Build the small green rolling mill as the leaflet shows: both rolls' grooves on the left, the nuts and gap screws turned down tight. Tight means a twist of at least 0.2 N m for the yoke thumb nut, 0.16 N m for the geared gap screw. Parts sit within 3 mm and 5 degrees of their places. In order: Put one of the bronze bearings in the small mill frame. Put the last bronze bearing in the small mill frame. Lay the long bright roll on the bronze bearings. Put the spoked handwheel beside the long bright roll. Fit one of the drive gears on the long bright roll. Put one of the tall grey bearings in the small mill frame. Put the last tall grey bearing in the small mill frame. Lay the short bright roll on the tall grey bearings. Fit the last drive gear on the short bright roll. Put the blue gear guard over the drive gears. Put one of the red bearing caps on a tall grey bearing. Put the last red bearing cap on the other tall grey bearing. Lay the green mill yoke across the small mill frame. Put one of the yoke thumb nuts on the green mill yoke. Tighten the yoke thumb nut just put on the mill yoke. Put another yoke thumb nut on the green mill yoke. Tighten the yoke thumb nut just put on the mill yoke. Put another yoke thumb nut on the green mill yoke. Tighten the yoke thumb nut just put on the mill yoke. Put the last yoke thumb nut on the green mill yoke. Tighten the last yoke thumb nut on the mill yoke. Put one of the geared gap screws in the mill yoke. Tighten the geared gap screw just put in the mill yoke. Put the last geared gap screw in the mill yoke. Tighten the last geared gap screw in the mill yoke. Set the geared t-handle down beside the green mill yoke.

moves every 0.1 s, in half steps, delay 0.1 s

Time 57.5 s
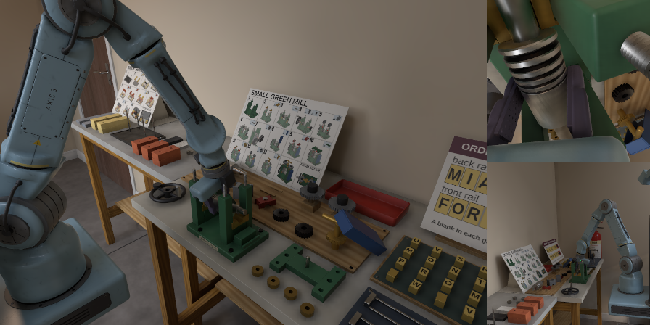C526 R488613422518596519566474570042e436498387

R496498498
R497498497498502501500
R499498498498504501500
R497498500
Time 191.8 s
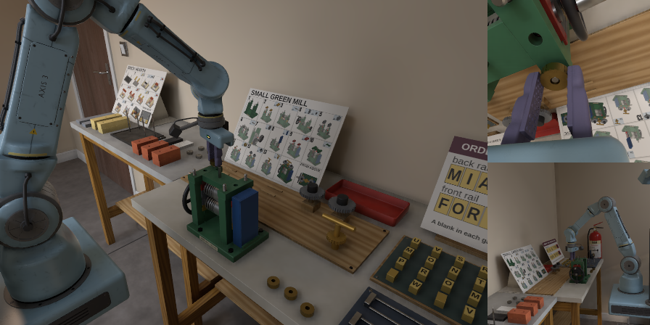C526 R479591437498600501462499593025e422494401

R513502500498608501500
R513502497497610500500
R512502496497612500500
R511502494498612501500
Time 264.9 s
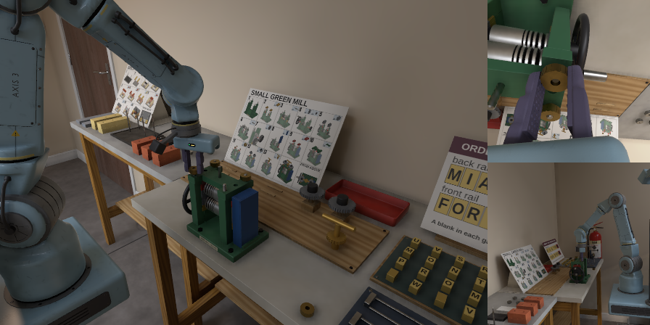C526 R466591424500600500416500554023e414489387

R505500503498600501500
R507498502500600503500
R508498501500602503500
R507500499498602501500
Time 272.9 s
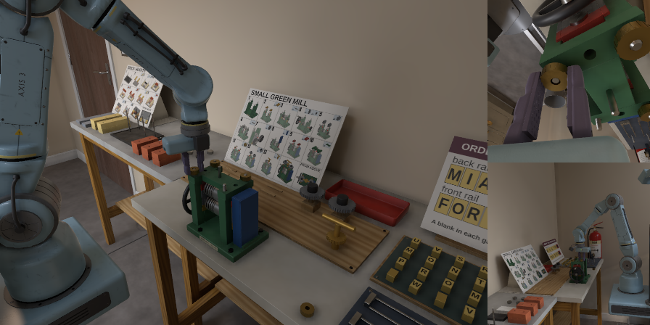C526 R471591423499600500596501529023e415490391

R500500490500604503500
R497500490500604503500
R495500491498602501500
R494500492498602501500
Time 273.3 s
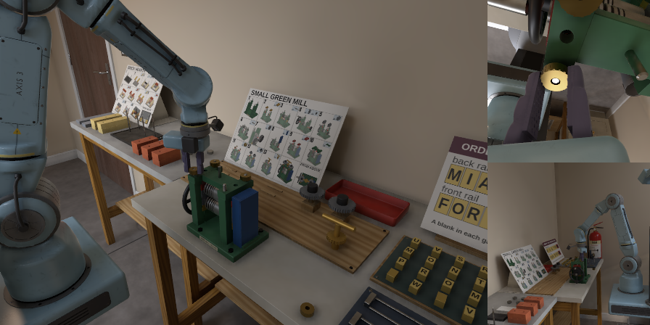C526 R471591421499600500588501453023e414489391

R492500493500602503500
R495500494501580502510
R499498493500540500509
R503498495500492500500
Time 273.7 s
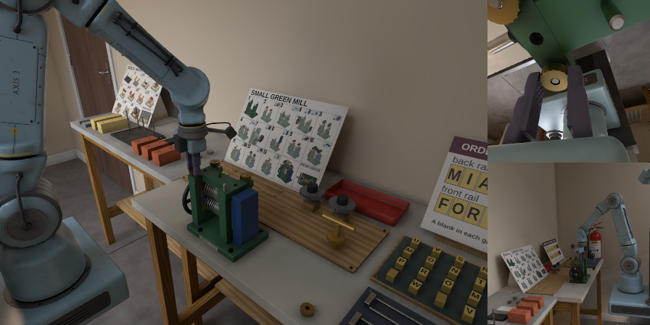C526 R470591419499600500549501413032e412489391

R508500501500442500500
R509502508500410500500
R507500512500398500500
R507498512502398499500
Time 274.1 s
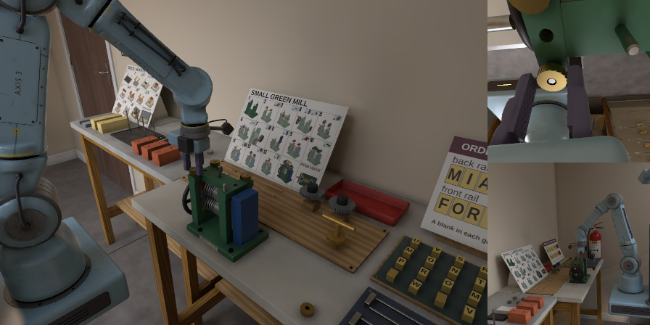C526 R472591420499600500589501455032e414490391

R504500515502396499500
R501502514500396500500
R497500512500396500500
R494500512500396500500
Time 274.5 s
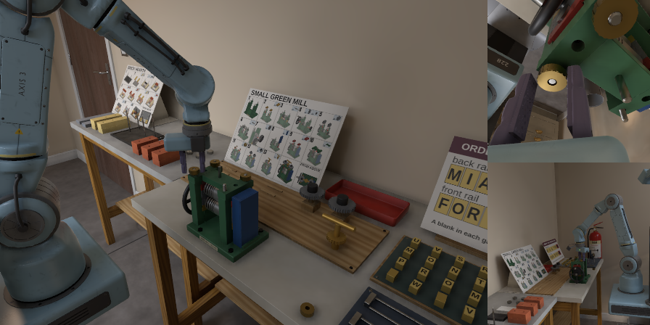C526 R472591423499600500595501531032e416490391

R492500512500396500500
R492500512500396500500
R489500509502396499500
R487500506502394499500e499498486
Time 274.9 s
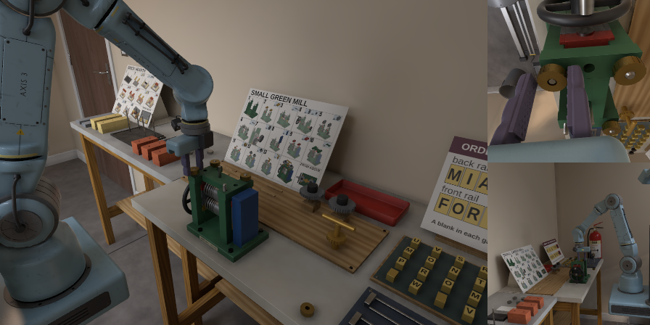C526 R470591426499600500544501590032e416490391

R486500501500396500500
R486500498500398500500
R486500498500398500500
R489498496502398499500
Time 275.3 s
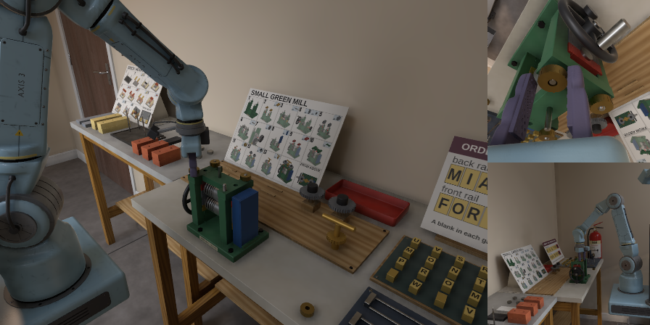C526 R467591426499600500467500594032e415489388

R489500493502400499500
R490500490500404500500
R492500491500406500500
R496500488502406499500
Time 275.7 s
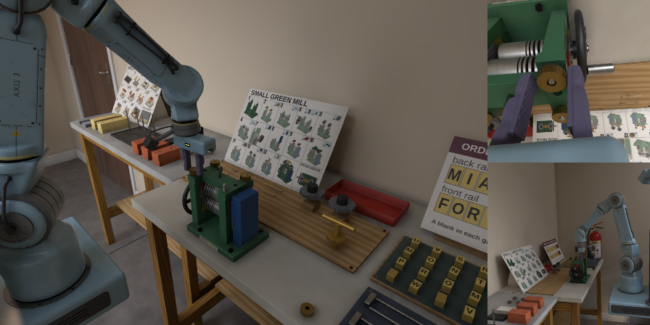C526 R465591424499600500412499547032e413489387

R496500488502404499500
R499500486500404500500
R502500486500404500500
R503500488502406499500
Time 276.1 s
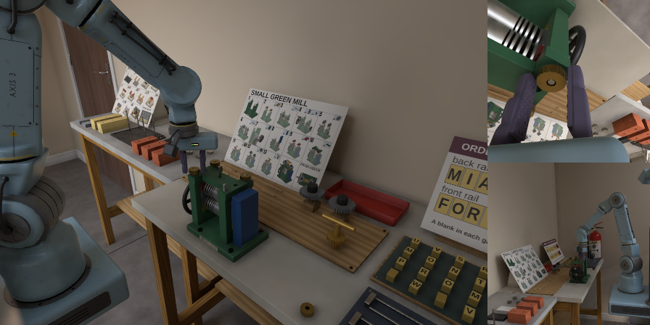C526 R465591421499600500403499476032e412489385

R505500491502406499500
R508500491500406500500
R511500491500406500500
R509500492502406499500
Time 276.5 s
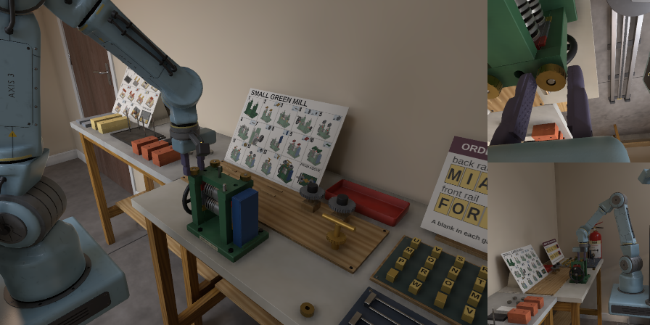C526 R466591419499600500443499418032e413489384

R510500497502404499500e514504489
R512500503500404500486
R510500502500432500500
R503500503500472500500
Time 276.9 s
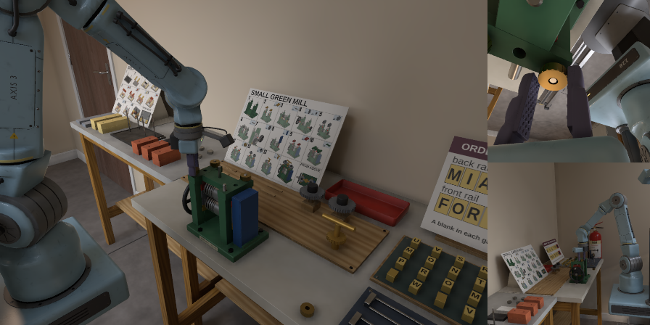C526 R469591419499600500505500400025e416489382

hold
hold
R496500501500542500500
R491500502501584502490
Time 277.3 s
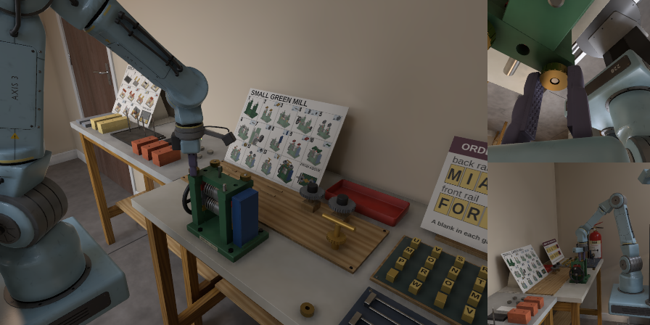C526 R468591419499600500495500400025e416489382

R490500503500598500500
R491500505498600501500
R492500506498598501500
R493500508498596501500
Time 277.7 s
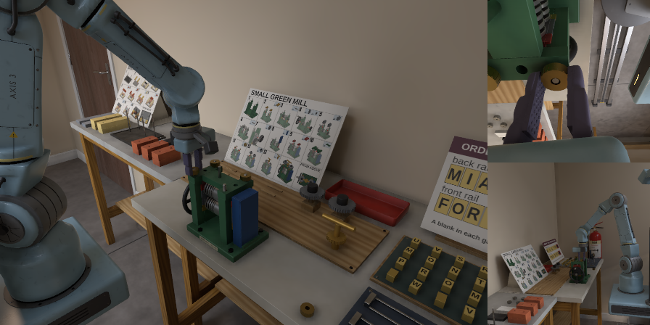C526 R466591420499600500428500431023e414489384

R495500507498594501500
R496500508498596501500
R499500508498596501500
R499500508498596501500
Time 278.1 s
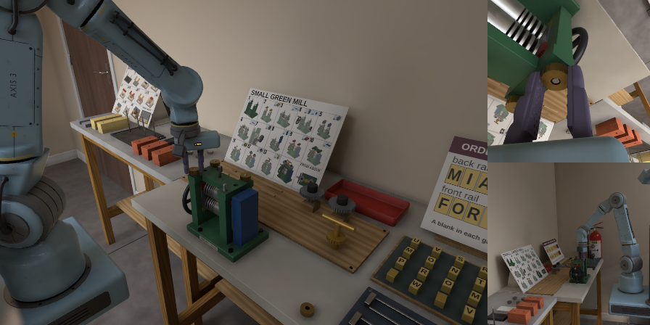C526 R466591422499600500400499496023e413489386

R502500509500596500500
R503500507500598500500
R505500506498598501500
R507500505500598503500
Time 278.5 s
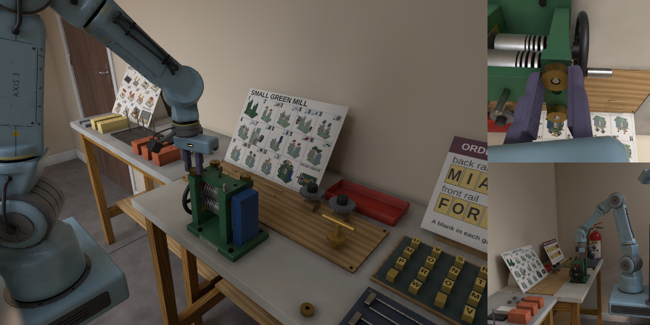C526 R466591424499600500423500564023e414489387

R507500505500600503500
R508500504498600501500
R508500501500600500500
R509500498500600500500
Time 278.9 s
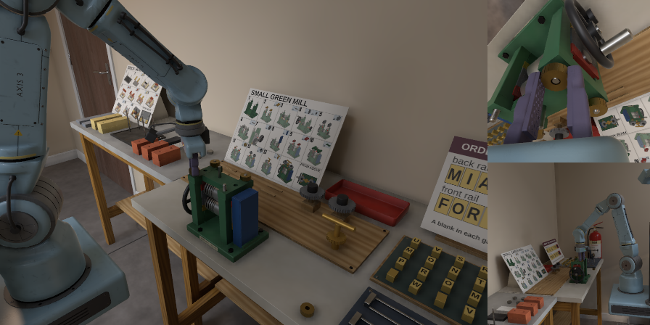C526 R468591425499600500479500598023e415489389

R509500498498602501500
R509500495498604501500
R508500494500604503500
R507500492500604503500
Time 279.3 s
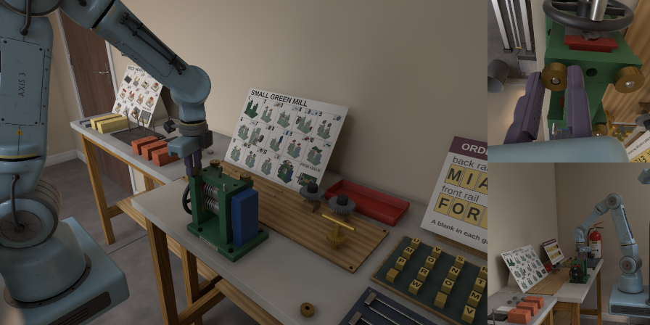C526 R470591424499600500563500578023e415490391

R505500491498604501500
R502500490498604501500
R501500489500602503500
R498500488500604503500
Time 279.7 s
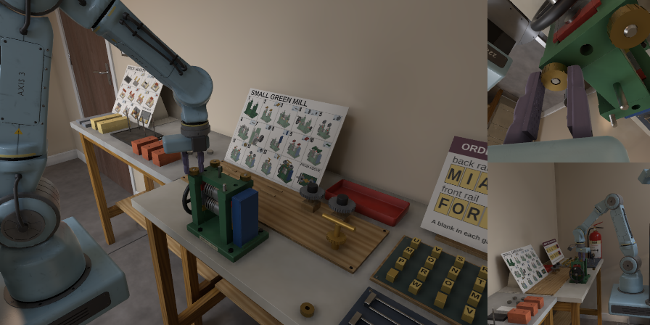C526 R471591422499600500599501510023e415490392

R497500490500604503500
R494500489500604503500
R492500491500602503500
R491500492500600503500
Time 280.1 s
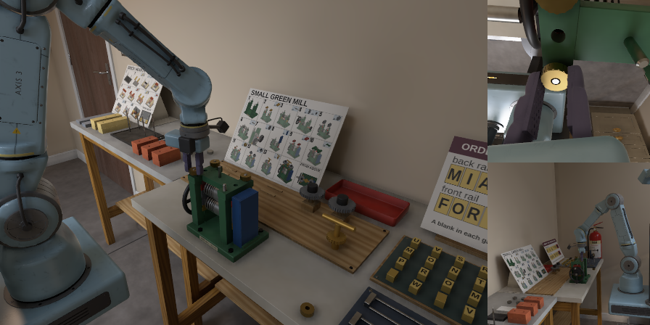C526 R471591420499600500577501436023e413489392

R494500492498580501510
R499498493498542501509
R503498495501492502500
R509498498500442500500e511502491
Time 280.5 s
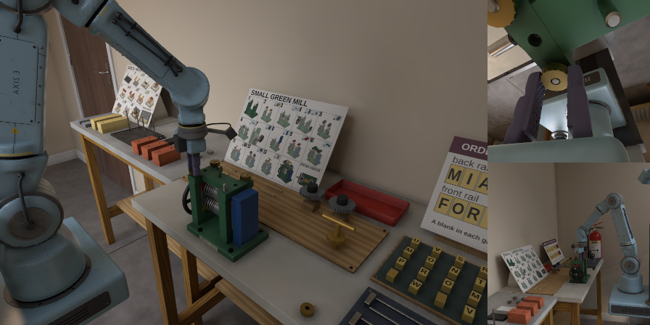C526 R470591420499600501553501415023e412489392

R512498503500408500500
R510500510502398499500
R506500513502394499500
R503500513500396500500
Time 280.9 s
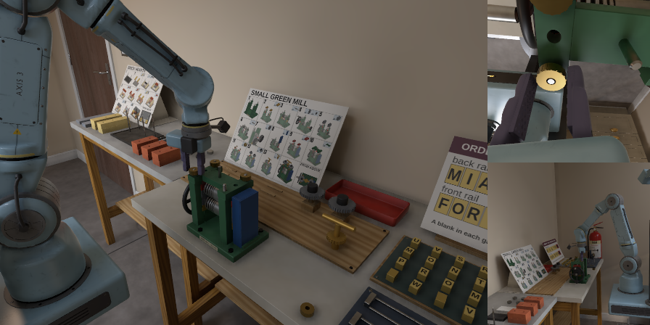C526 R472591421499600500596501473032e415490391

R501500514500396500500
R497500515500396500500
R494500512502398499500
R493500511502398499500
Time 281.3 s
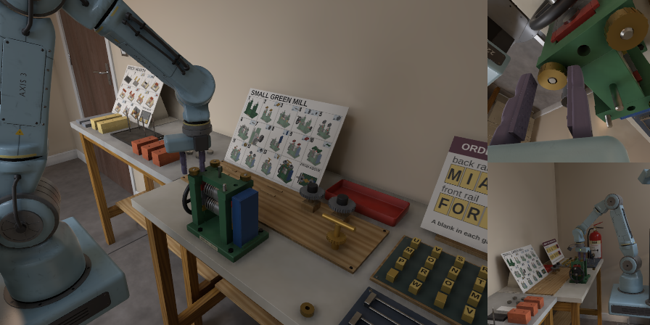C526 R472591424498600500587501550032e416490391

R490500510500396500500
R488500510500396500500
R487500506502396499500
R486500501502396499500
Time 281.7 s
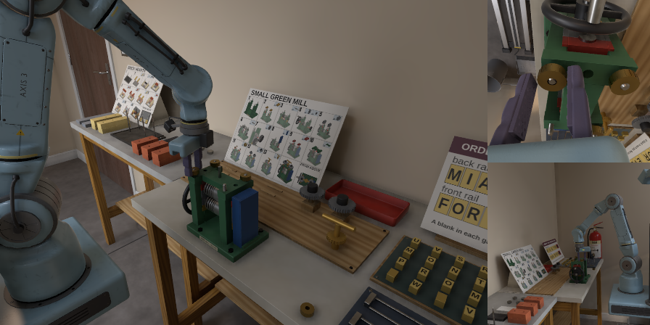C526 R469591426499600500525500597032e416490390

R486500498500396500500
R489500499500396500500
R489500496502398499500
R488500492502402499500
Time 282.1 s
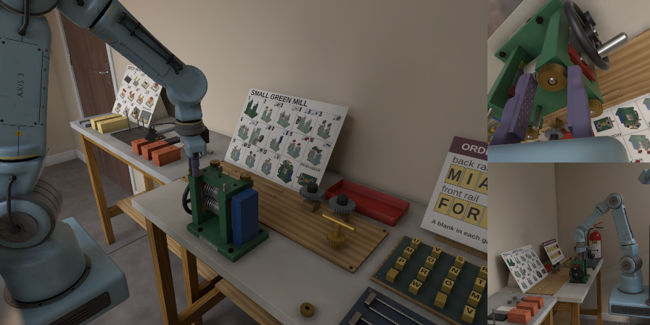C526 R467591425499600500449499586032e414489388

R490500490502404499500
R492500491500404497500
R494500489499404498500
R496500488500406500500
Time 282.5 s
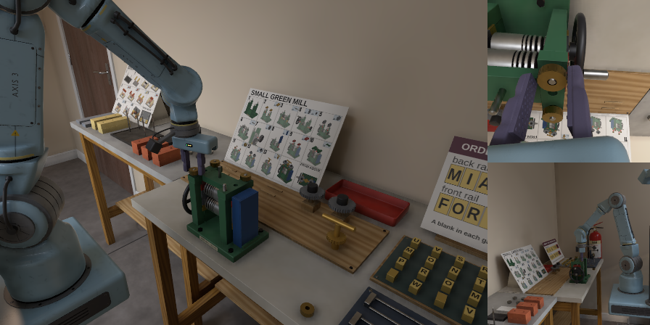C526 R465591423499600500404499530032e412489387

R500500487500406500500e500498487
R502500486502406499500
R503500488500406500500
R504500489500406500500
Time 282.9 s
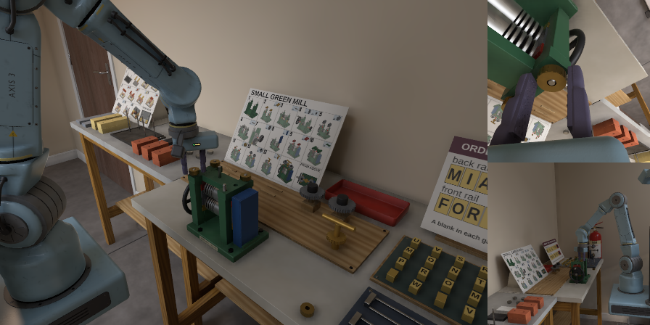C526 R465591420499600500409499459032e412489385

R508500491501406502500
R510500490503404500500
R512500493502404499500
R512500498500404500500
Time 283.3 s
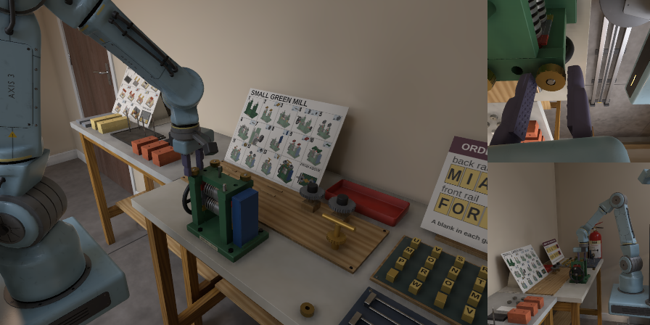C526 R467591418499600500459500409032e414489383

R512500503500402500486
R510500502500432500500
R503500503500474500500
hold
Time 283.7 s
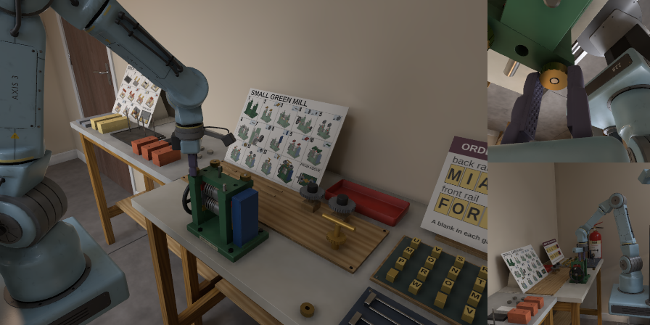C526 R469591419499600500507500400025e416489383

R500500500500500500500
hold
R500500500500500500490
hold
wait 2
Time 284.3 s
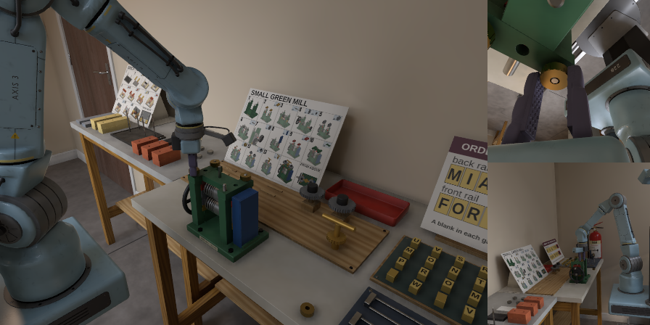C526 R469591419499600500507500400025e416489383

R498500501
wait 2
R494500502500542500500
R491500502500584500500
R491500505500598500500
R491500505500600500500
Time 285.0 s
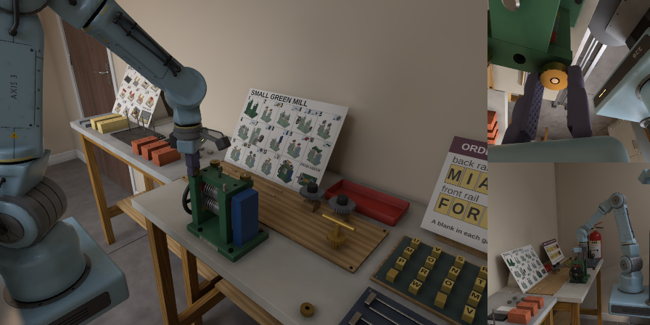C526 R467591419499600500458500409025e414489384

R492500506500598500500
R493500508500596500500
R495500509498596501500
R496500508498594501500
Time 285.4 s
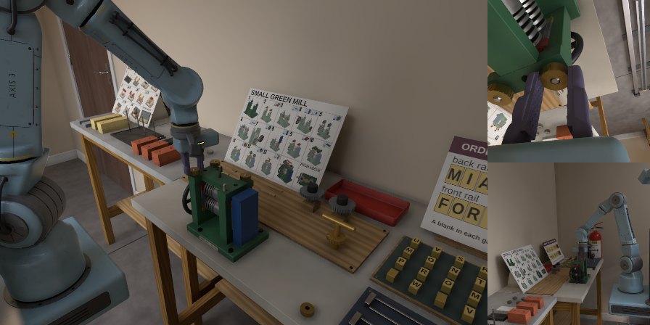C526 R466591421499600500408499461024e413489385

R498500510500594500500
R499500508500596500500
R501500507498596501500
R502500506498596501500
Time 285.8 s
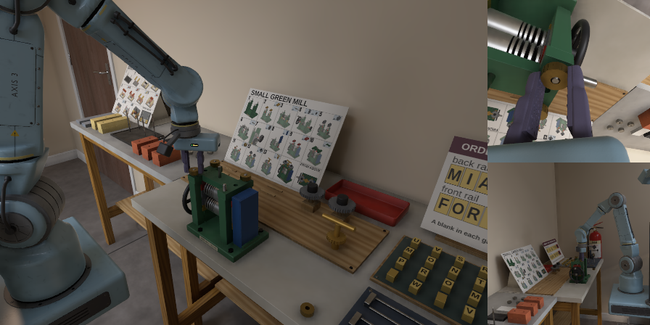C526 R466591423499600500405499532023e413489387

R503500507498598501500
R504500505498600501500
R505500503498600501500
R507500502500600503500
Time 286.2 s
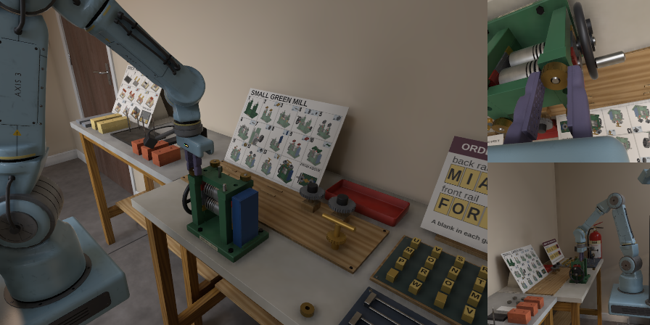C526 R467591425500600500452500588023e414489389

R506500501500600503500
R507500499500600503500
R506500498500602503500e508502501
R506500495500604503500
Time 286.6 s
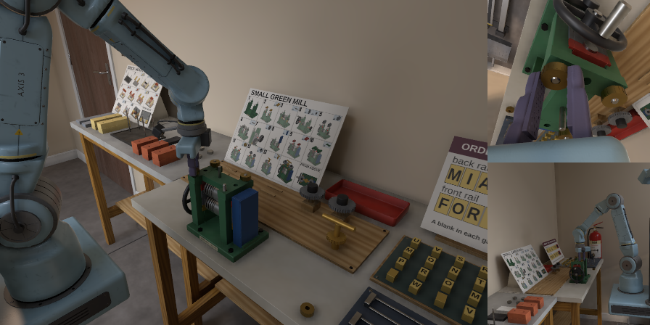C526 R469591425499600500527500596023e415490390

R505500493500604503500
R505500493500604503500
R504500492500602503500
R501500492500604503500
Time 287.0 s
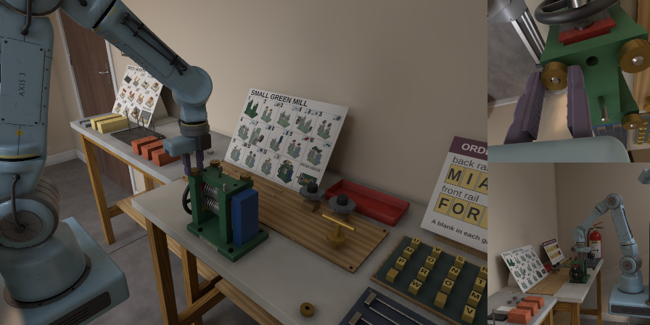C526 R471592424499600500588501548023e415490391

R500500490500604503500
R498500491500604503500
R495500491500604503500
R494500492500606503500
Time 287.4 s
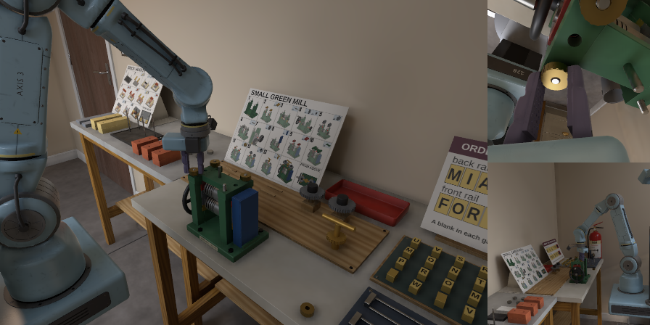C526 R471592421499600500596501471023e414490391

R492500493500604503500
R492500493500600503500
R493500495500580503510
R498500494501540502509
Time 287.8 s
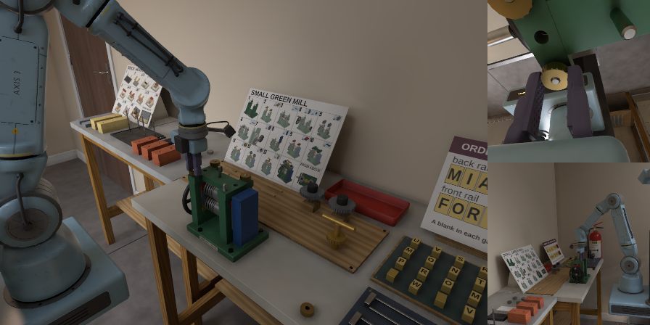C526 R470592420499600500553501415026e413489392

R502498496501492502500
R508498501500442500500
R511500507500410500500
R509502511500400500500
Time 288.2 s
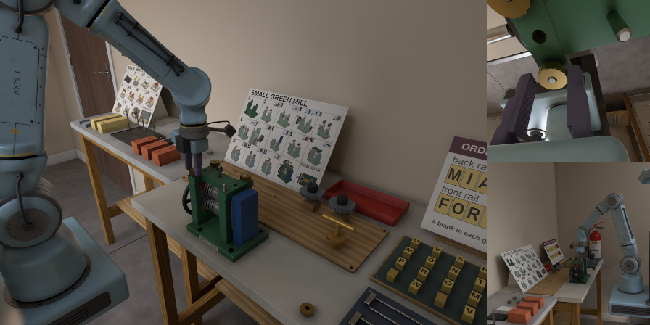C526 R471591420498600500579501438032e414490392

R506500513502396499500
R503500513502396499500
R500500513500396500500
R498500514500396500500
